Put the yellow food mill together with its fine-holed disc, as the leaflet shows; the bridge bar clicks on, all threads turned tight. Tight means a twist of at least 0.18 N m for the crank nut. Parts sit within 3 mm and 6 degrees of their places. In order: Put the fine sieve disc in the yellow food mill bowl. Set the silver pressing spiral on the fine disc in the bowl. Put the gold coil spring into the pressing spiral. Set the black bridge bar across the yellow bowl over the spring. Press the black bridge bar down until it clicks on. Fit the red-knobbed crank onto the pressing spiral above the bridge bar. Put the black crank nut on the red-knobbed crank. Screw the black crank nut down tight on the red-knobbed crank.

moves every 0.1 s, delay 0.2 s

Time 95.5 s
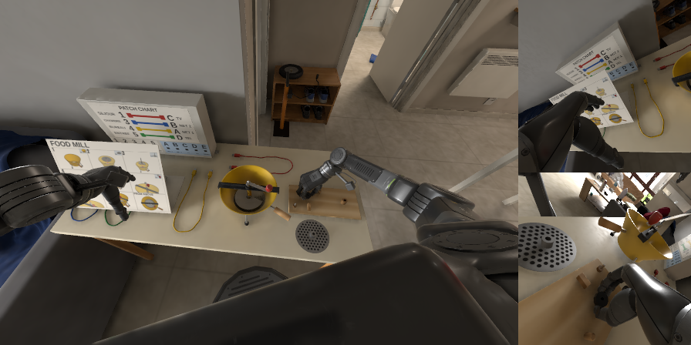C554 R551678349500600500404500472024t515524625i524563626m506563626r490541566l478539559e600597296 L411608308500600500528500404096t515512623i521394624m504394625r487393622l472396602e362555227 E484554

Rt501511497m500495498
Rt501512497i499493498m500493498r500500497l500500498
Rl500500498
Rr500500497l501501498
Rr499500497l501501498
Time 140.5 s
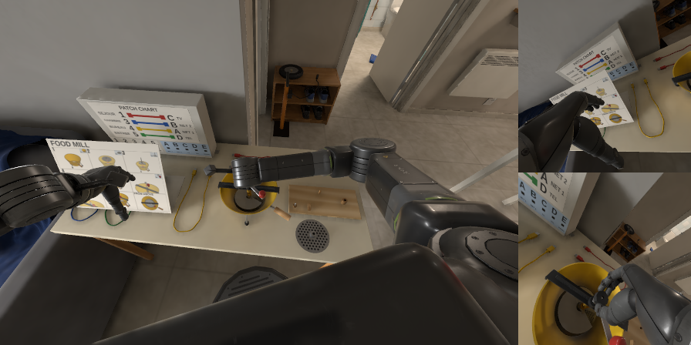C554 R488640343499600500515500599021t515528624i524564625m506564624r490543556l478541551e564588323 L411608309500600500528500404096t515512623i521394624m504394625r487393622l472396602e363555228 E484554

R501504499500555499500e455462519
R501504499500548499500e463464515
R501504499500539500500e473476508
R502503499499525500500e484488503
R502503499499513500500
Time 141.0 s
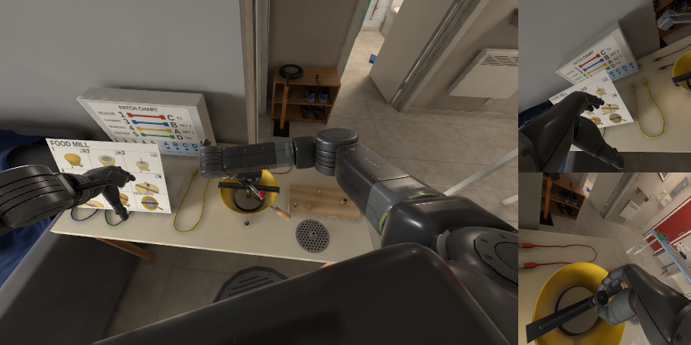C554 R488640343500600501585499552020t515529624i524564625m505564624r490543556l478541551e543581326 L411608308500600500528500404096t515512623i521394624m504394625r487393622l472396602e363555228 E484554

hold
hold
hold
hold
Li501500500r500513502l500503502
Li502500500m501500500r500540494l502524507
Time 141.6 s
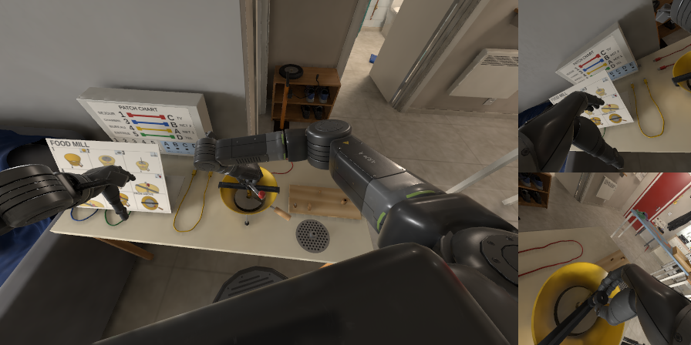C554 R488640343501600501595499531020t515529624i524564625m505564624r490543556l478541551e539577327 L411608309500600500528500404096t515512623i521394624m504394625r487393622l472396602e363555228 E484554

Lm502500500r502562468l506556494
Rt503518495i498487496m501495499 Li502500500r503552450l507562465
Lr502526453l505540454
Lr501505473l502511463
Ll500500487
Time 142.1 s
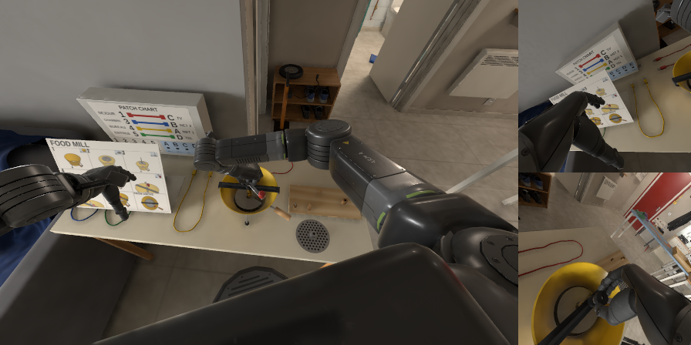C554 R488640343501600501595499531021t515529624i524564625m506564625r490543556l478541551e539577327 L411608309500600500528500404096t515512623i523395624m506394625r490459584l478459586e363555228 E484554

Rt502517495i497488496 Lt500499500i500503501m500501500l500498494
Rt501508498i499495498m500498499 Lt500494501i500510501m500507500r500500499
R501501500t500499500i500501500m500501500 Lt500489501i500515501m500512500
R501499499 Lt500485501i500512500m500512500
R501495499t500498500i500502500m500502500e500493502 Lt500487500i500510499m500512500
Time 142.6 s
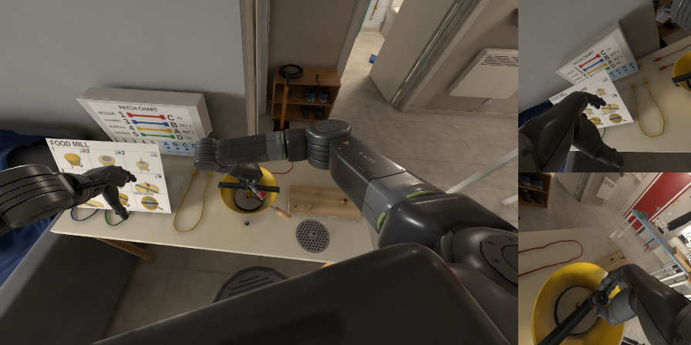C554 R488640343501600501595499531021t515528624i524565625m506565625r490543556l478541551e539577327 L411608309500600500528500404094t515509624i524402626m506398625r490460567l478461560e363555228 E484554

R501487499t500498500i500502500m500502500e500484505 Lt500488500i500511500m500512500
R502477500t500496500i500503500m500504500e500475508 Lt500487500i500512500m500512500
R505474497502497503500t500491500i499510500m500509500r500498504l500500503e508472510 Lt500493500i500506500m500512500
R511477494504494505500t500489500i499512500m500511500l500499503e520476509 Lt500495500i500505500m500505500
R518484491506490508500i499509500r500498507l501497504 Lt500497500m500505500
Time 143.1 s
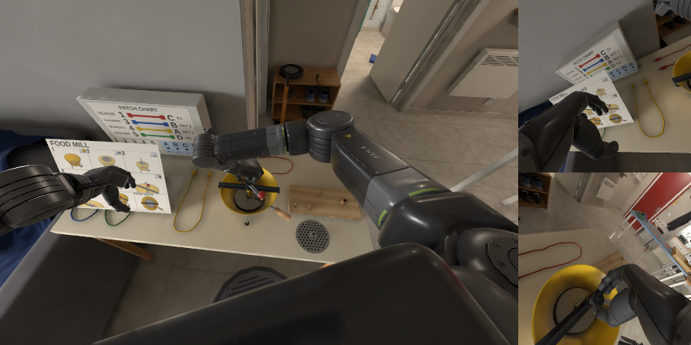C554 R488635343500600501595499532029t515524624i525569625m506569625r490543556l478541551e539573328 L411608308500600500528500404055t515488624i524420625m506417625r490460566l478461559e363555227 E484554

R523490489508488511500r500500504l501498505 Lt500497500
R525496488509486512500r500500504l500500503 Lt500499500
R525497487510485513500l500500503 Lt501487498i499507499m500507498r500500498l501500499
R524497488510485512500r500500502 L508499502500498500500t500499500i500501500m501501500r500500499l501500500
R524497488510486512500 L518500507500495500500i500499500m501499500
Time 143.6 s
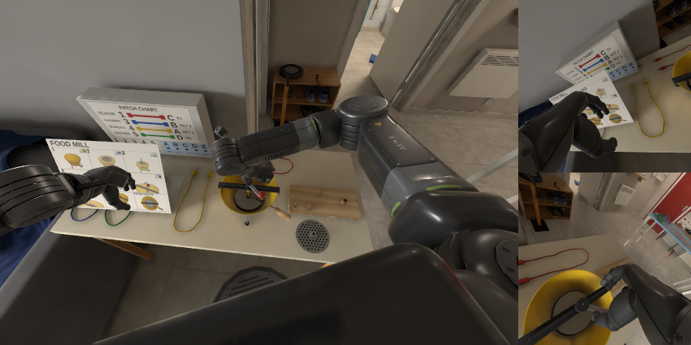C554 R496630339484598511587509549050t515514624i524579625m506579625r490541563l478539557e554565331 L411608308500600500528500404045t515484624i524424625m506424625r490460566l478461559e363555227 E484554

R524498488510486512500r500500502l500500501 L533501513500491500500r500500501
R525499488509485513500r500499501 L543502519500488501500e518512567
R525499488509485513500e556507478 L551504522500486501500e528514577
R525499488510485513500e561515469 L554505524500484501500e537515579
R523499489510486513500e562518460 L556507523500483500500e545517576
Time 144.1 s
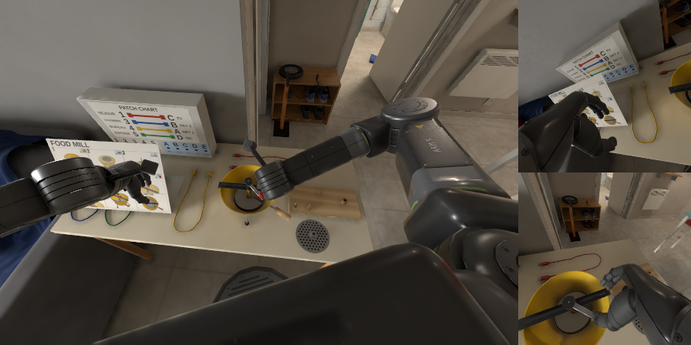C554 R506628334461590520570515570050t515514624i524579625m506579625r490541566l478539559e577564328 L423609314500600500539500408044t515483624i524424625m507424625r490460566l479461559e366558243 E484554

R521499490510486513500e560514455 L556507523500483500500e553517569
R518500491510486513500e554506454 L556509522500484500500e557507563
R514503492511485512500 L555510522500484500500e560494558
R508505494511485513500 L553512522500484500500e561483551
R503508495510485513500 L552513522500484500500e565478545
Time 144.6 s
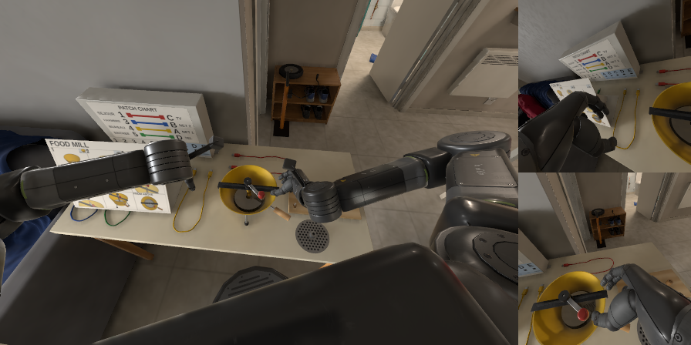C554 R514628329439576521548515586050t515514624i524579625m506579625r490540566l478539559e604570310 L448612325500600500562500422044t515483624i524424625m507424625r490460566l479461559e386565277 E484554

R498510497510486513500 L551516522500484500500e567483537
R492513499510486512500e510508483 L551518522501484500500e568490530
R489513501509487511500e506515485 L546520520501485500500
R488511501507489510500e505520482 L539519517501487500500e553521510
R490509501506491508500e505525476 L533521513500489500500e545533503
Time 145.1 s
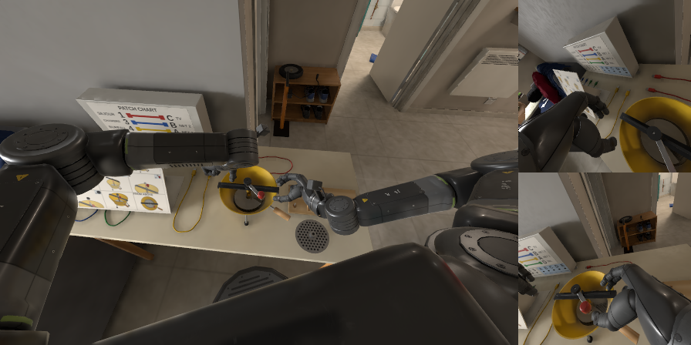C554 R513632328421559515524507597050t515514624i524579625m506579625r490540566l478539559e615569297 L473620336500600500581500441044t515483624i524424625m507424625r490460566l479461559e416557297 E484554

R490508501506492507500e505527473 L526524510500490499500e539532499
R493507501505494506500e504526472 L520529508500491499500
R496504500503496504500e502517480 L512528505e522524495
L505524501501498500500e512524493
L500514499e504518494
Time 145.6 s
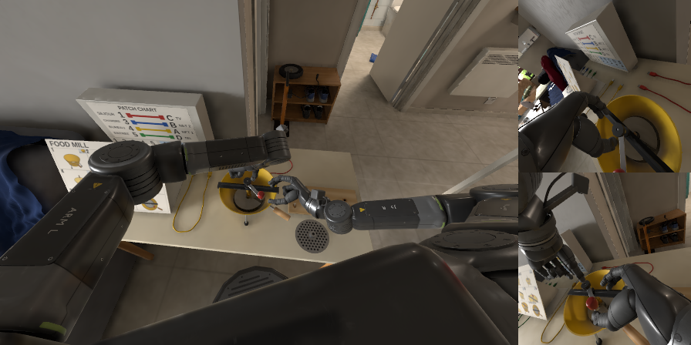C554 R509636328412547508509500600050t515514624i524579625m506579625r490540566l478539559e617580287 L487632343500600499590500456044t515483624i524424625m507424625r490460566l479461559e438569299 E484554

L498506499
hold
hold
hold
hold
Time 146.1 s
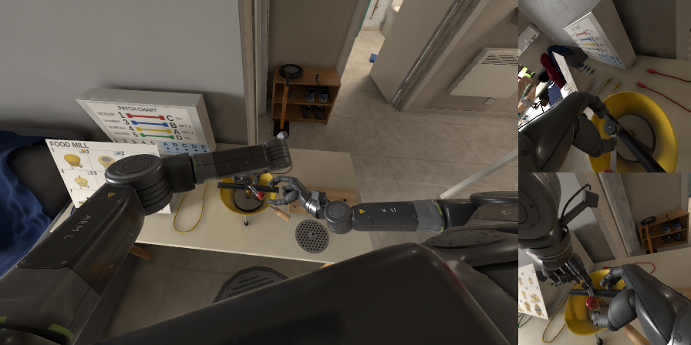C554 R509636328412547508509500600050t515514624i524579625m506579625r490540566l478539559e617582284 L487638343500600500590500457044t515483624i524424625m507424625r490460566l479461559e440576297 E484554

hold
R498499499
hold
hold
L499499499
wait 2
R490504499500501500500t500505500i500495500m500496500e495512499
R482508499500502500500e489523497
R478510498500502500500t500505500i500495500m500496500e485529495
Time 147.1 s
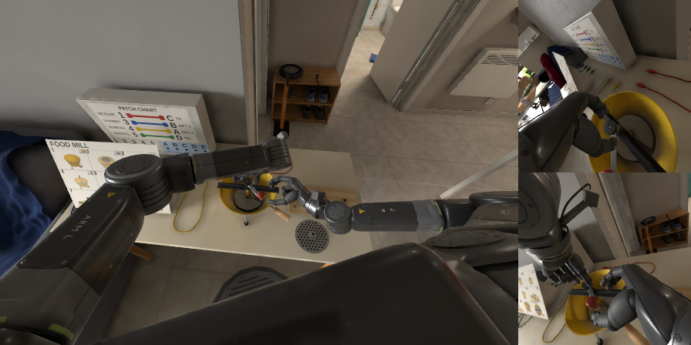C554 R509636328412547508509500600050t515514624i524579625m506579625r490540566l478539559e617583284 L487638343500600500590500457044t515483624i524424625m507424625r490460566l479461559e440576297 E484554

R481509499500502499500t500504500i500495500m500496500e486526494
R487506499t500504500i500495500m500496500 L499499499
R494502499500501500500i500495500m500496500
Rt500503500i500495500m500496500
Rt500503500i500495500m500496500
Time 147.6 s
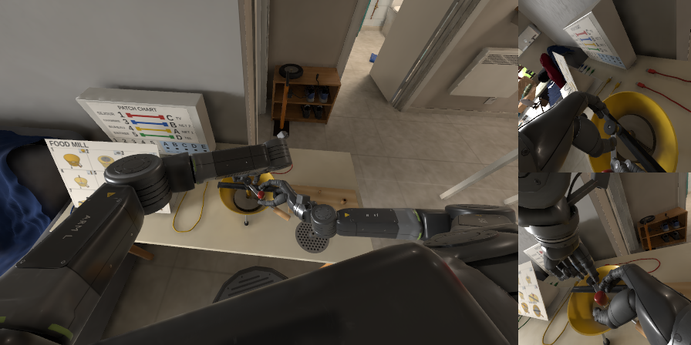C554 R501640328412547510511500599035t515521624i524571625m506572625r490540566l478539559e611593283 L487637343500600500590500457044t515483624i524424625m507424625r490460566l479461559e440576298 E484554

Rt500504500i500495500m500496500
Ri500495500m500496500
R499498499t500504500i500495500m500496500
Rt500504500i500494500m500496500e501501496
R500497500t500504500i500494499m500496500
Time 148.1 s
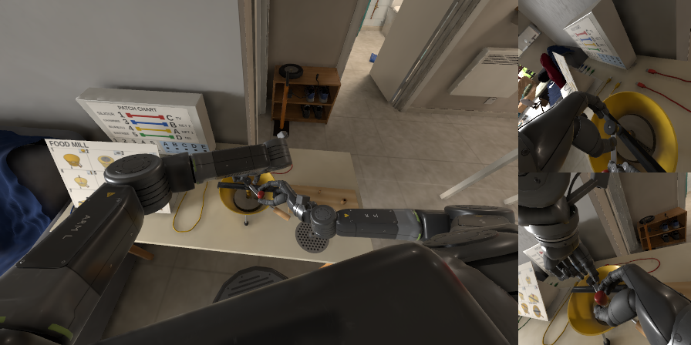C554 R501640328412547510512500599024t515525624i524563626m506566625r490540566l478539559e611593283 L487637343500600500590500457044t515483624i524424625m507424625r490460566l479461559e440576298 E484554

R501497501500499500500t500499500i500499499m500496500e502500494
R503498503500498500500m500496500e504498495
R505498504500497500500t500502500i500499500m500501501e505496495
R505499505501496500500t500508499i499496500m500500499e505496496
R504498504t501512498i499494499m500498499r500500497l501500498e504497497
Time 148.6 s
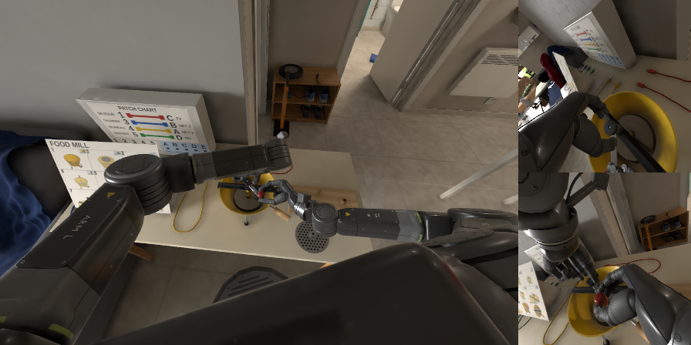C554 R502640328412547509510500599021t515525624i524561625m506561625r490540566l478539559e612594281 L487637343500600500590500457044t515483624i524424625m507424625r490460566l479461559e440576297 E484554

R501499502500498500500m500496498e502499498
Ri499493498m500495499l501501497e501499499
Rt501510498r500500497l501501497
Ri499493498
Rm500496498r500500497l500500498
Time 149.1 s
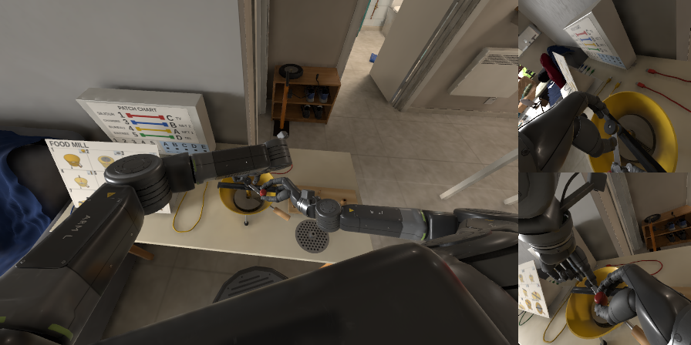C554 R503640330412547506506500600018t515528625i524560626m506561625r491540563l479540557e613593280 L487637343500600500590500457044t515483624i524424625m507424625r490460566l479461559e440576298 E484554

Rt502511497r500500497l500500498 L499500499t500494500i500505500m500505500
Rt502512497l500500498 L499502499
Rr499501497l500501498 L499503499t500494500
Ri498493497l500501498 L499503499t500495500i500505500m500505500
L500502499t500496500
Lt500496500i500505500m500505500
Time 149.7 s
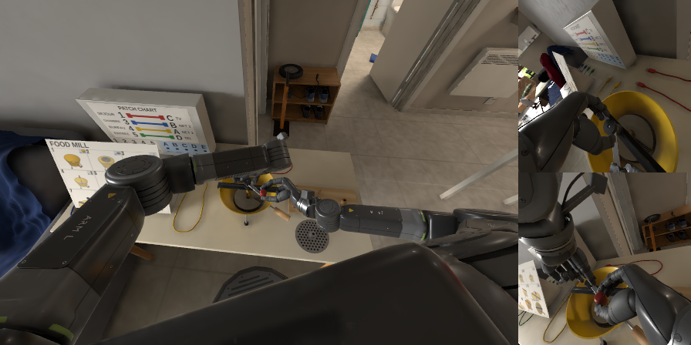C554 R503640330412547506506500600018t515528625i524560626m506561625r490541558l479541552e613593280 L487639343500600500590500457033t515477624i524429625m507429625r490460566l479461559e440576297 E484554

Rr500502499l500501499 Lt500496500i500505500m500505500
Lt500496500i500505500m500505500
Lt500501500i500499500m500505500
Lt500495499i500503499m499502499
Lt501484495i499508497m499506497r500500498l500500498
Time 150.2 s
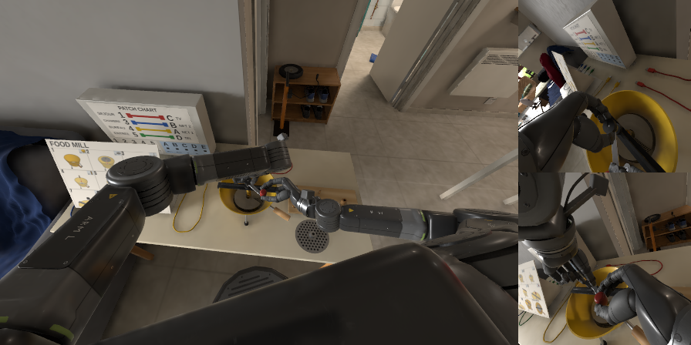C554 R503640330412547506506500600018t515528625i524560625m506561625r490542556l478542551e613593280 L487639343500600500590500457024t515474625i524434626m507436625r490460566l479461559e441577297 E484554

L499500499t502474491i498513496m499509495r500500497
L499501499t502479493i498510497m500507497l500500497
L499503499i498511497m500507497r500500497
L499504499500504500500t503479494m500508497r500500497l501499498
L499504499500511500500t503476492i498513496m500509496l501499498e492506497
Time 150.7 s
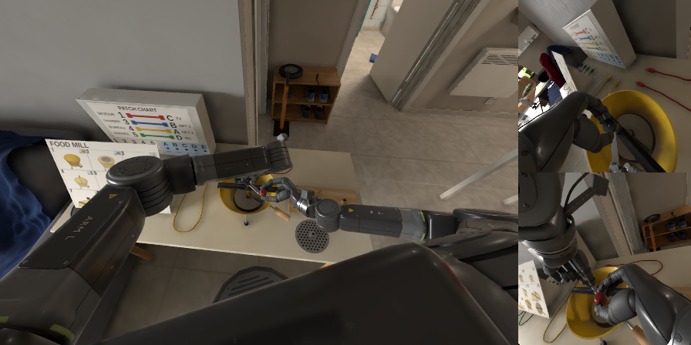C554 R503640330412547506506500600018t515528625i524560625m506561625r490543556l478542551e613593280 L487639343500600500590500457020t515471624i524435625m506437624r490460564l479460557e441577297 E484554

R500499500 L498504500500521500500t503474491i498515496m500511496r500500497l501499498e483512495
L498505500500531500500t503473490l500500498e474515492
L499505500500538500500r500499497l500500498e467510492
L499504499500541500500l500500498e465505492
L499505499500542500500
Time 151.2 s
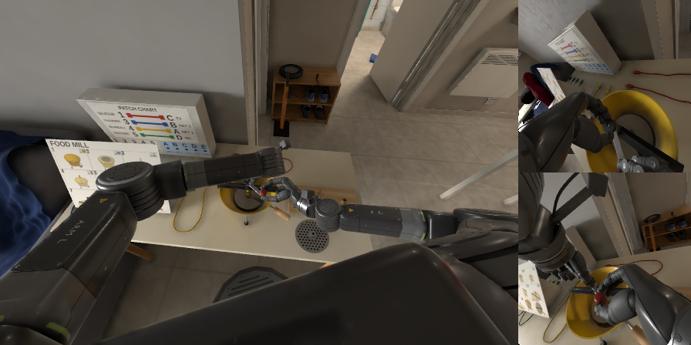C554 R503640330412547506506500600018t515528625i524560625m506561625r490543556l478542551e613593280 L487639343500600501574501433020t514471624i524435625m506437624r490460560l479459554e435579296 E484554

L499505499499541500500t504473490i498514495r500499498l500499498
L499505499499541500500
L499505499499541500500e467487494
L499505499499542499500r499499499e469484494
L499505499499542499500e473482495
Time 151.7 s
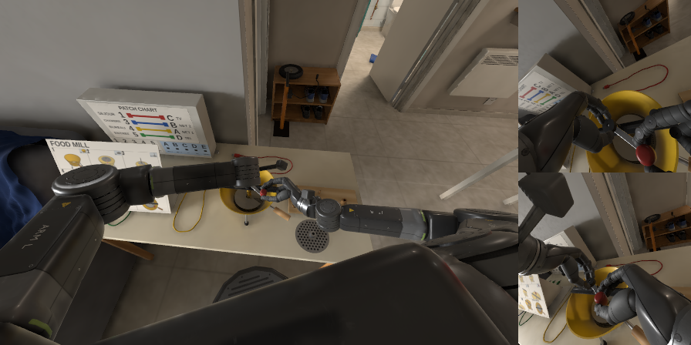C554 R503640330412547506506500600018t515528625i524560625m506561625r490543556l478542551e613593280 L487640343499600501517501401020t514471624i524436625m506437624r490459557l478459551e419578293 E484554

L499505498499542500500
L499505498500541500500
L500506497499541500500
L499506497499541500500e497473505
L499505497499538500500
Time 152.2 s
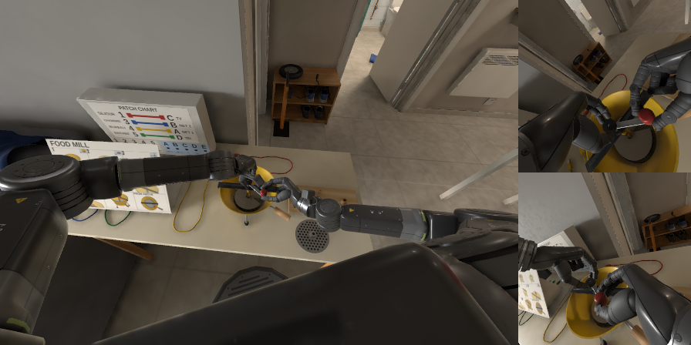C554 R503640330412547506506500600018t515528625i524560625m506561625r490543556l478542551e614593280 L487640343500600501452500412020t515471624i524435625m506437624r490458556l478458551e407569291 E484554

L499505497499534499500
L499505498499531500500
L500505498500531500500e502517498
L500505497500533500500e503535495
L499505496499536500500t499474490i498517495m500509496r500499500
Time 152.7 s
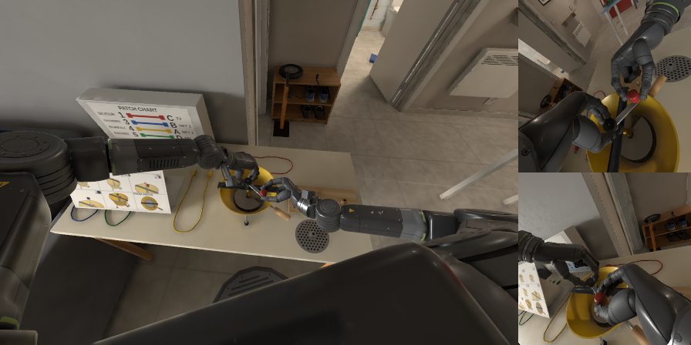C554 R503640330412547506506500600018t515528625i524560625m506561625r490543556l478542551e613593280 L487640344500600500413500451020t518471624i524434625m506438624r490458556l478458551e407558293 E484554

L499505496499539500500
L500505495499539500500t496474491m500508497
L500505495499534500500t493475491
L500504494499525500500t490475491i496519494m501506498
L499504494499515500500t489475491
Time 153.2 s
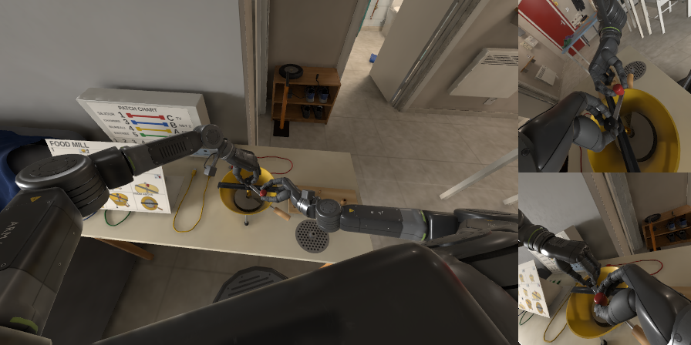C554 R503640330412547505506500600018t515527625i524559625m506560625r490543556l478542551e614593280 L487640344500600501400500505018t524470623i525433626m505440624r490457556l478458551e412571293 E484554

hold
Lt487475491
hold
Lt492478492i498517495m501505498
L499503495499497501500t495489497i499508498m501503499
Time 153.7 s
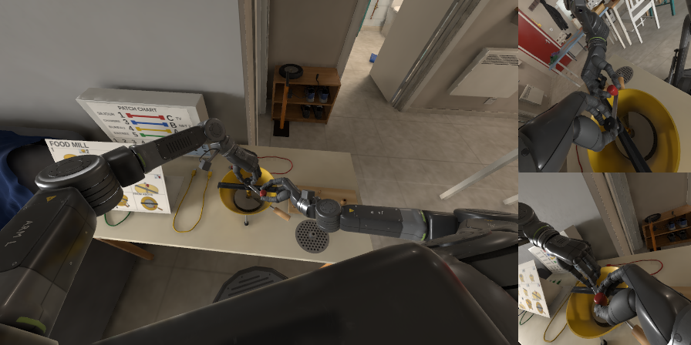C554 R503640330412547505506500600018t515527625i524559625m506560625r490543556l478542551e613593280 L487640344501600501402501521019t523470624i524433626m505440624r490457556l478458551e417573294 E484554

L499502495499492501500t501500500i500499500m501500500
L499500495499489501500t501501500m500499500e490495498
L499498495499489500500t501501500i500498500m500498500e489493498
L499496495499492500500t501501500i500498500m500497500
L500493496t501503500i499496500m500496500
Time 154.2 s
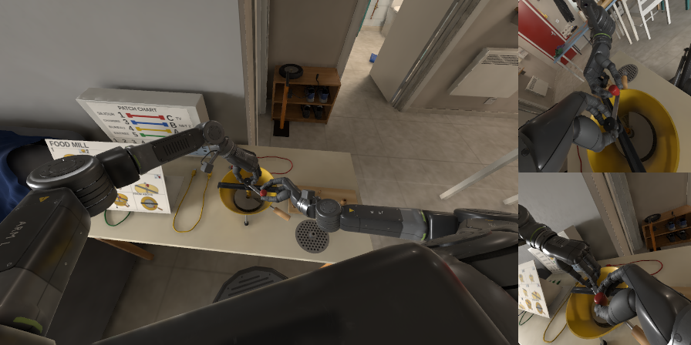C554 R503640330412547505506500600018t515527625i524559625m506560625r490543556l478542551e613593280 L487640344500600501401500513022t523472624i524431626m505439624r490457556l478458551e415572293 E484554

R498499498 L499486497t496509500i500492500m501487501r500501502l500501504
R497499496501501500500e498505495 L499478499t494514500i500488499m501479500r500502506l500501503
R496499495501502500500e498507492 L494467497500498500500t493515500i500488499m501481500r500501504l501502506
R497499495e498507492 L489460493500495500500t495511500m501490500r500501503l500500503
Re499505495 L476461488500489500500i500497500r500500502l500500503
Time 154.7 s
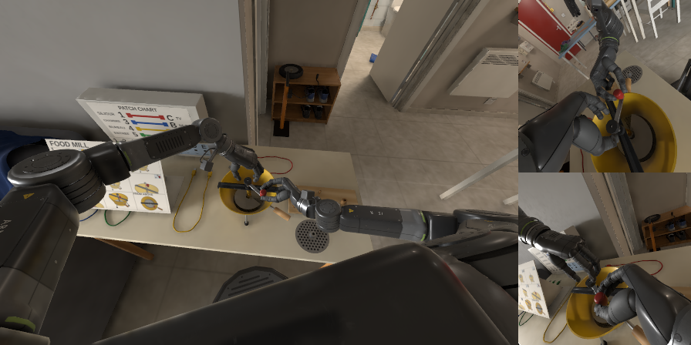C554 R503640329412547506507500600018t515527625i524560625m506561625r490543556l478542551e613593279 L487634343500600500400500506046t519482624i524421625m506421625r490459560l478459554e411568293 E484554

R498499498500501500500 L465469482500484500500m500500501l500500502
L456478478500481500500t499501500r500500502
L454482477500480500500r500500502e452477466
L454484477499480500500r500500502l501500501e456479463
R500499499 L455485477499480500500r500500502e460480461
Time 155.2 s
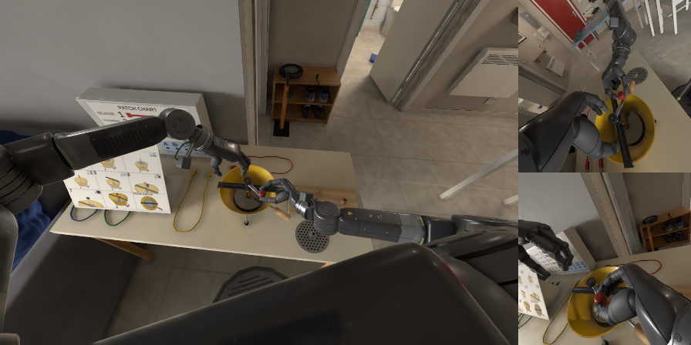C554 R502639329412547508509499600018t515527625i524560625m506561625r490543556l478542551e613595277 L473619336500600501401500484061t516491624i524416625m506415625r490459563l478460558e395557286 E484554

L457486478500481499500e464482460
L460488480500482500500l500501501e470484461
L468489484500486500500r500501501
L476490488499489500500
L485496493499494500500
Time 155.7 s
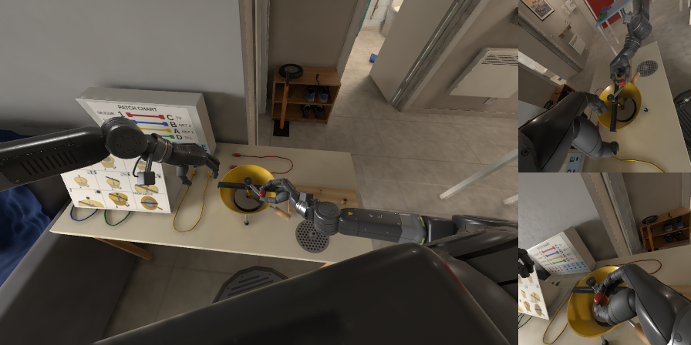C554 R503640329412547508509499600018t516527625i524560625m506561625r490543556l478542551e613595277 L454613326500600501411501454061t515491624i524416625m506415625r490459565l479461559e377548267 E484554

hold
hold
L500499500
hold
Rt501508498i500495499m500498500
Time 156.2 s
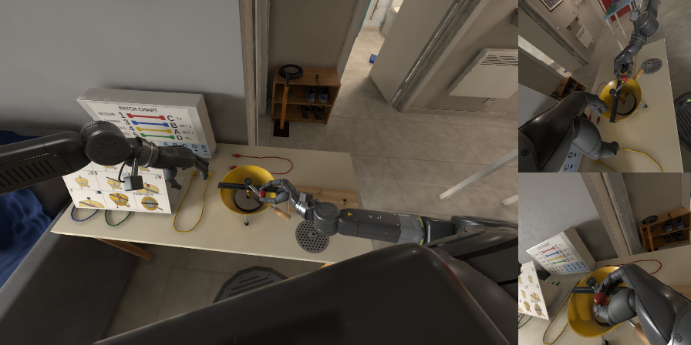C554 R502640329412547508509499600018t516528625i524560625m506561625r490543556l478542551e613596277 L449612324500600500415500448061t515491624i524416625m506415625r490460566l478461560e372546261 E484554

Rt500502500i500499500m500499500
R501498499t500499500i500501500m500501500e502502496
R503498499t500498500i499501500m500501500e502502494
R506496499t500498500i500502500m500502500e505499492
R512492499t500498500i500502500m500503500e509493490
R520488498t500494500i500509500m500508500r500499502l500499501e514487485
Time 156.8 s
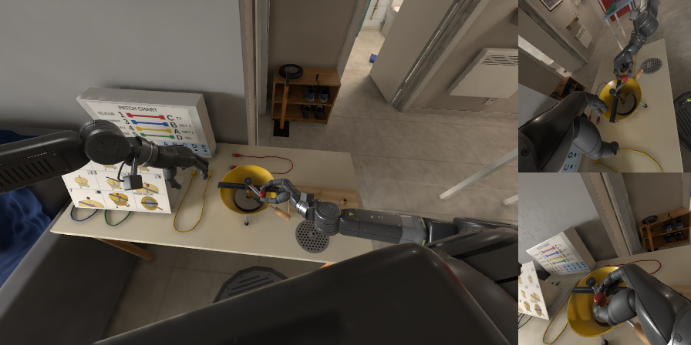C554 R503639329412547508509499600021t516526625i524562626m506562625r490543556l478542551e613596276 L449611324500600500415500448061t515491624i524416625m506415625r490460566l478461560e372546260 E484554

R528482497t500490500i500514500m500513500r500497503l501497503e520478481 L500499499500499500500
R534474496t500486499i500517499m500516500r500498506l500499504e524469479
R536467496t500491499m500512500r500499504l500499503e526462478
R535463496i500507500r500500503l500501504e524459479 L500500500
R530464497r500500502l501499504e520460480
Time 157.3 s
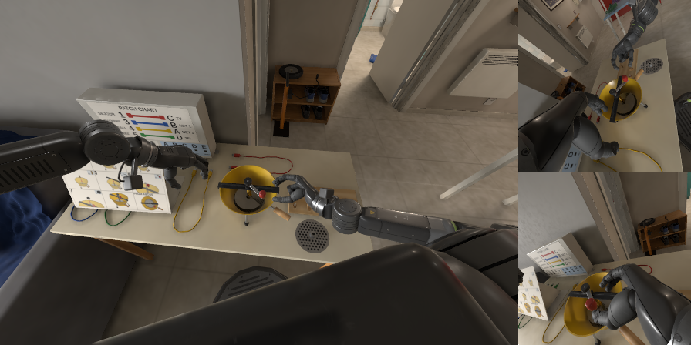C554 R513633328412547508509499600044t516516625i524575626m506575625r490540559l478540553e621588269 L449611324500600500415500447061t515491624i524416625m506415625r490460566l478461560e372546260 E484554

R525468497r500500502l501499504e515466480
R518475498r500500502e510476482
R513482498500499500500r500500502e506485484
Rr500500502
R502495500500500500500r500500502
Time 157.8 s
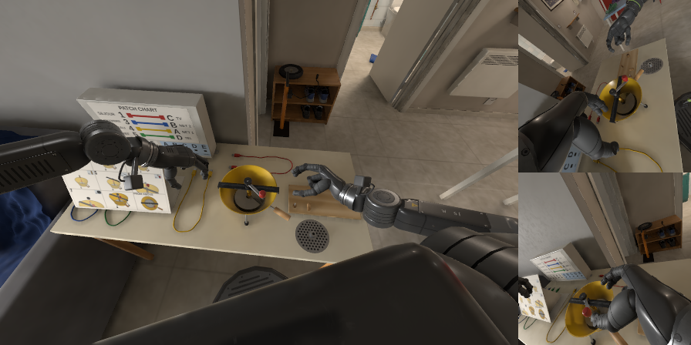C554 R527618327412547508509500600055t515511624i524582626m506582625r490540564l479539559e629570260 L449611324500600500415500447061t515491624i524416625m506415625r490460566l478461560e372546261 E484554

hold
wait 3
R500500500
R501500501
hold
R500500500
